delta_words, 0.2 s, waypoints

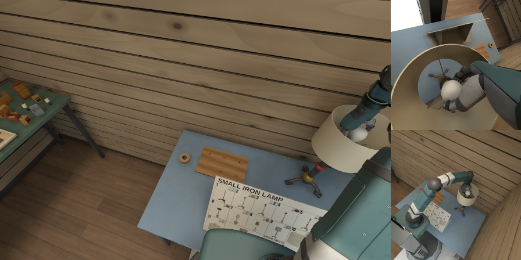R 582 523 411, 60 80 5, -80 60 -7, 51, tips 15 11 124, 24 77 125, 7 78 125. Base. Camera 1692, 0 78 63, 100 0 0

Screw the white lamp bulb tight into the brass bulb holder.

R right 1 away 4 cw 52 close 14t501511499i499493499m500493498 B500500500
